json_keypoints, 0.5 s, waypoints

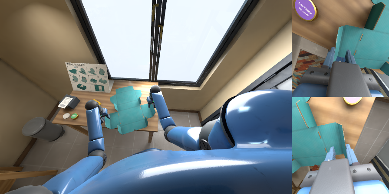R 508 -206 85, 1 9 -100, -1 -100 -9, 37. L 508 198 85, 0 -9 -100, 0 -100 9, 37. Base. Camera 95 -22 862, 55 -17 -82, -30 -95 0
{"right": {"points": [507.2, -216.8, 204.3, 508.5, -178.0, 87.2, 508.0, -234.8, 82.3]}, "left": {"points": [507.9, 208.9, 204.2, 508.3, 169.7, 87.3, 508.5, 226.3, 82.2]}, "base": [0.0, 0.0, 0.000]}

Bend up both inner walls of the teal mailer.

{"right": {"points": [508.2, -191.5, 174.6, 508.2, -135.9, 66.4, 508.2, -174.5, 54.1]}, "left": {"points": [507.7, 184.4, 174.3, 507.8, 128.0, 66.5, 508.0, 166.2, 54.0]}, "base": [-0.3, 0.0, 0.000]}
